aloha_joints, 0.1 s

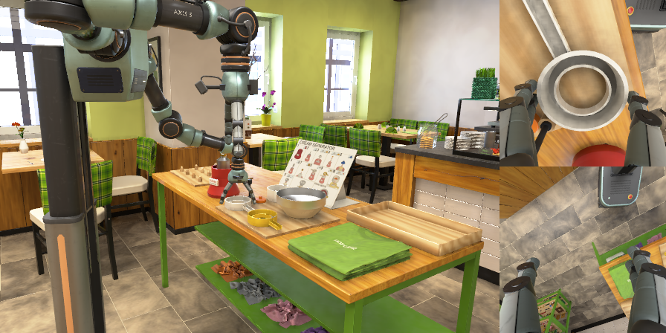R joints -3 93 119 91 -86 -61, 392 -430 440, 0 0 -100, 0 100 0, 126, tips 0 -75 146, 12 74 147, -12 74 147. L joints 15 22 55 22 -72 -15, 460 431 43, 0 0 -100, -100 3 0, 126, tips 0 75 146, 12 -74 147, -12 -74 147. Torso joints 932. Base. Camera 338 -1234 562, 10 97 -21, 99 -10 0
[0.263, 0.377, 0.955, 0.385, -1.261, -0.261, 1.00, 0.000, 0.075, 0.146, 0.012, -0.074, 0.147, -0.012, -0.074, 0.147, -0.055, 1.630, 2.081, 1.596, -1.495, -1.060, 1.00, 0.000, -0.075, 0.146, 0.012, 0.074, 0.147, -0.012, 0.074, 0.147, 0.932, 0.000, 0.000, 0.000]

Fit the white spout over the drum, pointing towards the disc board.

[0.265, 0.377, 0.950, 0.385, -1.258, -0.262, 0.95, 0.000, 0.067, 0.146, 0.012, -0.066, 0.147, -0.012, -0.066, 0.147, -0.055, 1.630, 2.081, 1.597, -1.494, -1.061, 1.00, 0.000, -0.075, 0.146, 0.012, 0.074, 0.147, -0.012, 0.074, 0.147, 0.932, 0.000, 0.000, 0.000]
